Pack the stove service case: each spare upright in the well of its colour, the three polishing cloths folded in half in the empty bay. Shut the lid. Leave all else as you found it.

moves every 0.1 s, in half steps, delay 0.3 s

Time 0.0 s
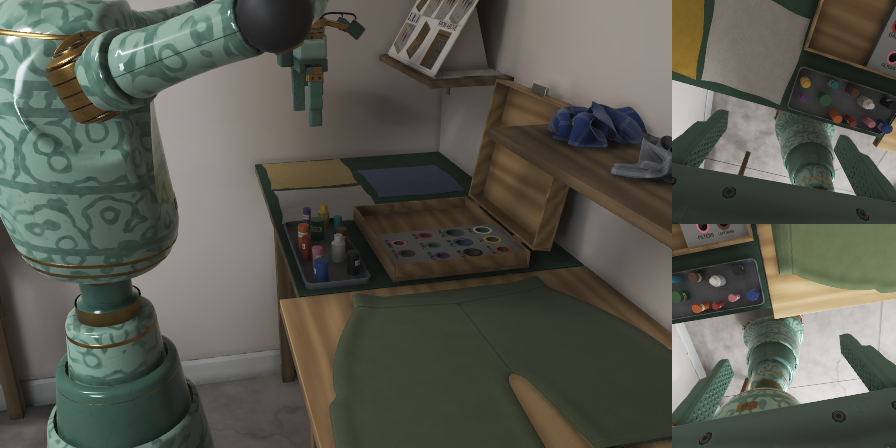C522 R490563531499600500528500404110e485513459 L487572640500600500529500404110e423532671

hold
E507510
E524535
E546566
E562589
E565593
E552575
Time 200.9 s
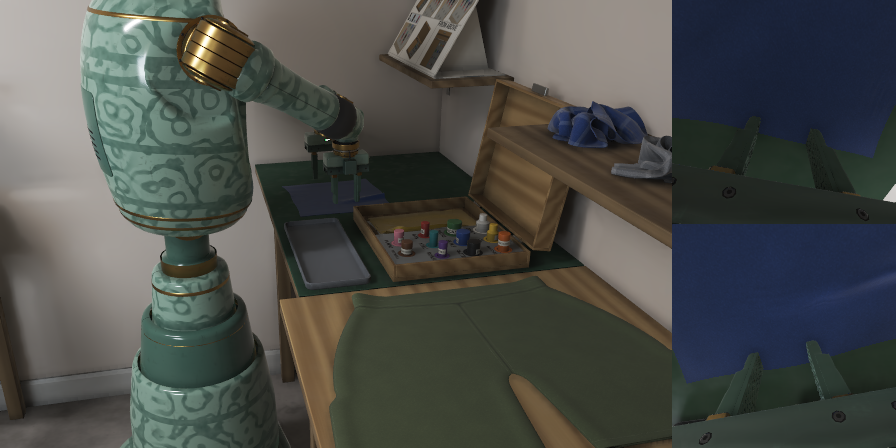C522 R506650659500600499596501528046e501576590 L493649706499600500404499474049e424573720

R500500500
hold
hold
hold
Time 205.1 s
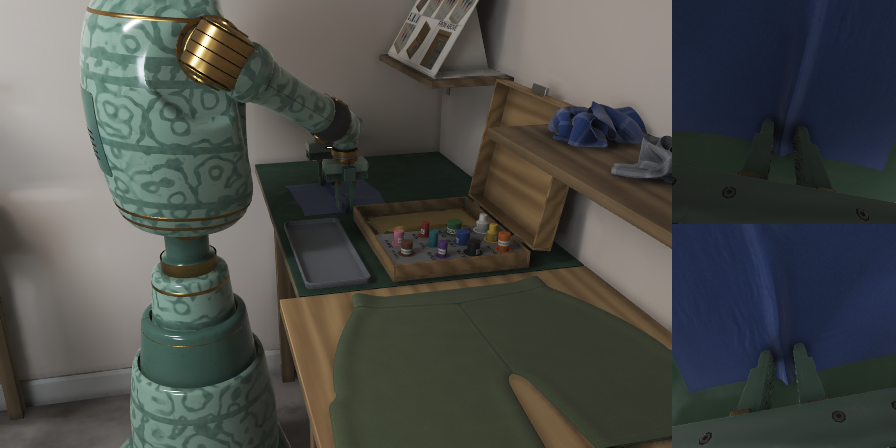C522 R505655659500600499596501528021e498577591 L494653707501600501403501474021e425575718

hold
R501506498500500500495 L498506499499500502495
hold
hold
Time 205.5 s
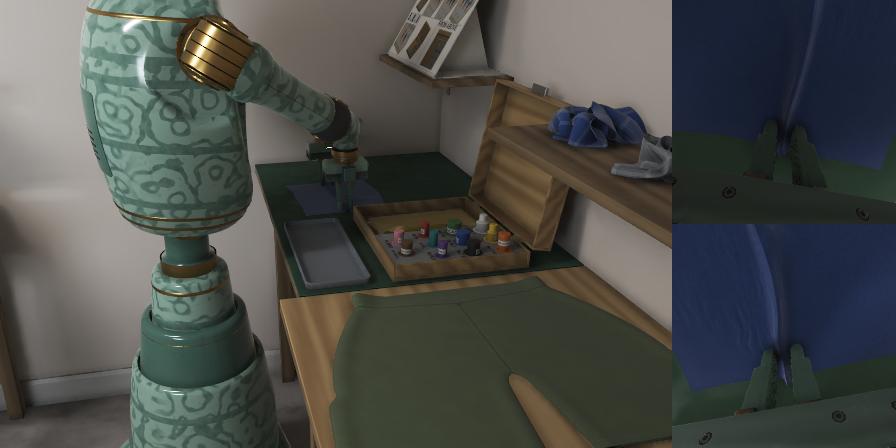C522 R505655659500600499596501528015e498577591 L494653707500600500403500474015e426575718

hold
R501506498500500500497 L496506498500500500497
hold
R501504498 L496506498499500502497
hold
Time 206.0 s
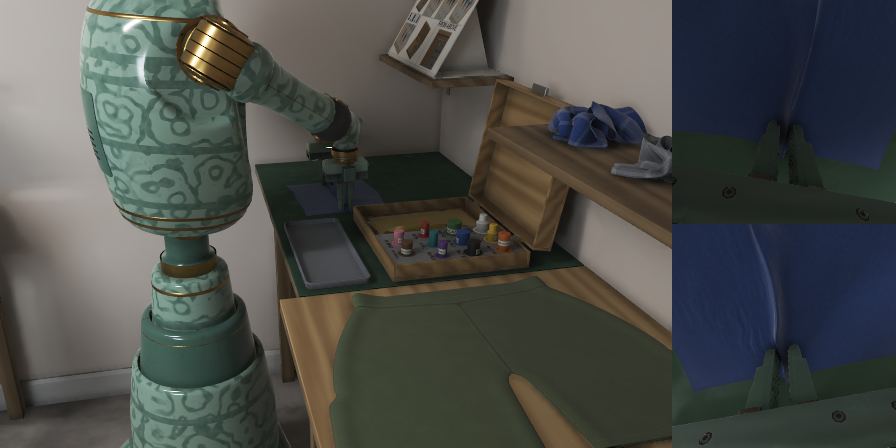C522 R505655659500600499596501528006e498577591 L494653707500600500403500474006e426575718

R501506498501500498495
hold
hold
L496508498
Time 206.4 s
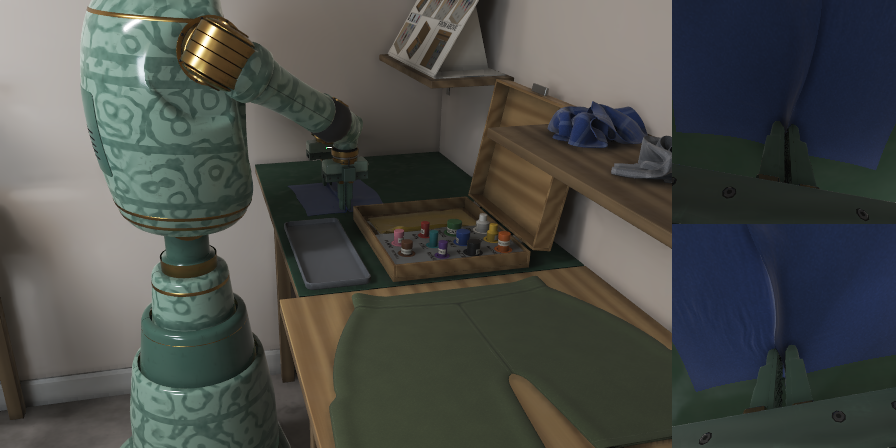C522 R505655659499600499596501528006e498578590 L494653707500600500404500474003e426575718

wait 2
R500490500499504502500 L496492498499502502500
R500474500497508501500 L497478496499504502500
R500460500 L501464498
R500456500500502500500 L501456498
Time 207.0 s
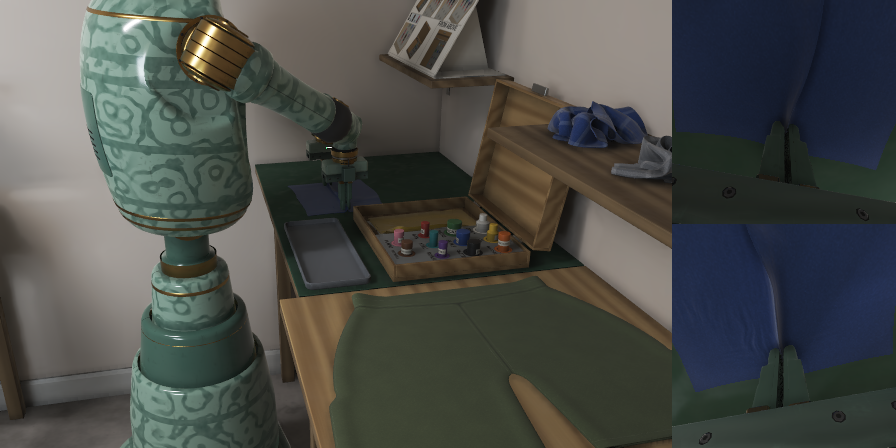C522 R505654659500600499596500528002e498578590 L494653707500600500403500474003e426575718

R500452500 L498450499
R500446500 L500446500
R500440500 L500440500
R498434499 L501434498
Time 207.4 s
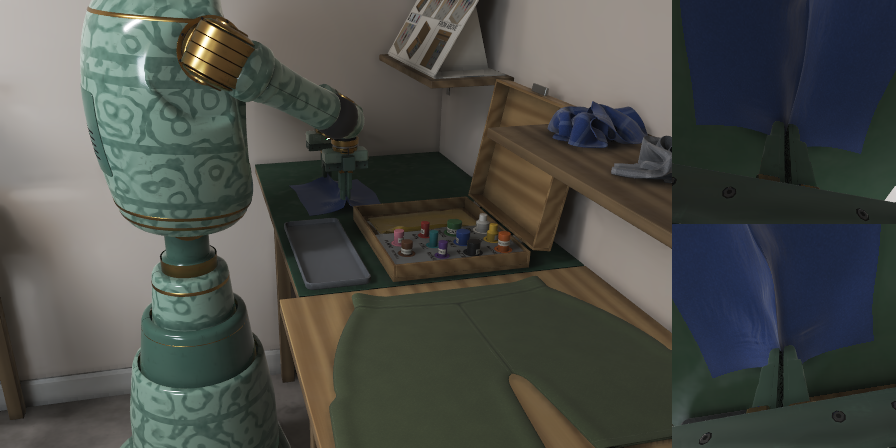C522 R505646659500600499597501525002e501575589 L494646706500600500403500475003e425573720

R498432499 L501432498500502500500
R501432498 L500432500
R504434497500498500500 L499434497498498499500
R506442497498496499500 L498440495498494499500
